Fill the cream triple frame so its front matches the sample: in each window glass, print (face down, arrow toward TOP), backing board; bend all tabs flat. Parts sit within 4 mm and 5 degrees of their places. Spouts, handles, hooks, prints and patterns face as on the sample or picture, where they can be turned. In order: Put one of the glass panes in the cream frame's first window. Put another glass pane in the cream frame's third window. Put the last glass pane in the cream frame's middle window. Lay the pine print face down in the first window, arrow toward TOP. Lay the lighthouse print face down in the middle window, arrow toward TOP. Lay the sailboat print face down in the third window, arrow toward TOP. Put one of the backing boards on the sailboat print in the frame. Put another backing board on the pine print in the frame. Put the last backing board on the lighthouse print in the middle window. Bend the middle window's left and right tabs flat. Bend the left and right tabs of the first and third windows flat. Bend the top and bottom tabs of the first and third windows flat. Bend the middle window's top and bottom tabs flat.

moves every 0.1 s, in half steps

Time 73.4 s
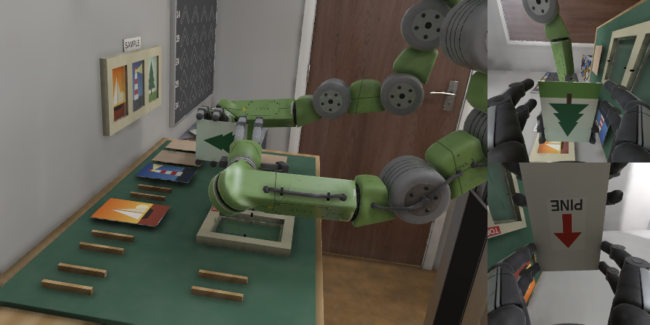C520 R481579489486501401499400499096t518444647i518556647m482556647r482444647e561557530 L505579481511500599501600499108t518562647i518438646m482438647r482562647e576572418

R506504493511500499500 L492502450494500500500
R507504489513500499500 L489504454489500501500
R507506487516502500500 L484506457487502503500
R508506486521504499500 L481508454482502504500
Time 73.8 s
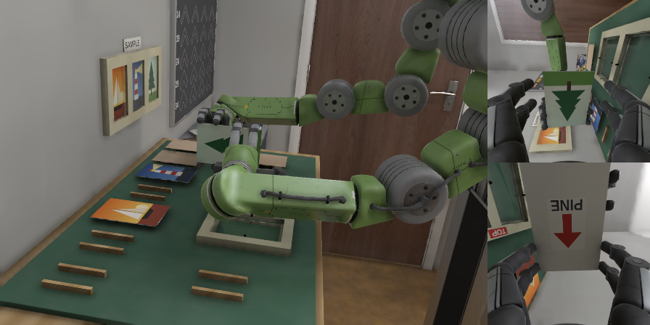C520 R481581488485510402499401490096t518444647i518556647m482556647r482444647e563557528 L503580471511507599500600493108t518562647i518438646m482438647r482562647e573571416

R511510482525502498500 L477510446479500503500
R512512478530502497500 L473510437474500504500
R512514478532504498500 L469512428470502505500
R515514475535504499500 L464516418465502505500
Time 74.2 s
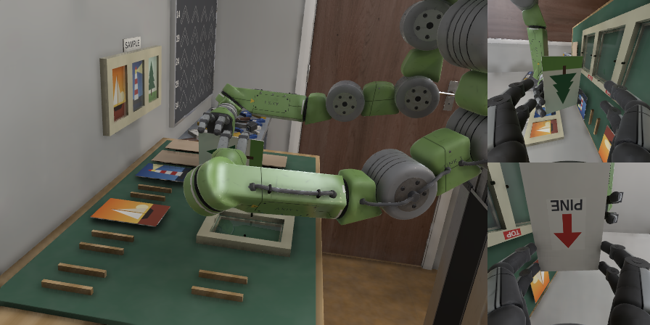C520 R483584484483531406496405469096t518444647i518556647m482556647r482444647e569557524 L497584458511525596497597475108t518562647i518438646m482438647r482562647e565568412

R515516473538502498500 L461518411464502505500
R513516473538502496500 L460518409462502504500
R513516473538504496500 L459518411462502504500
R513516473540504498500 L462518416464502505500
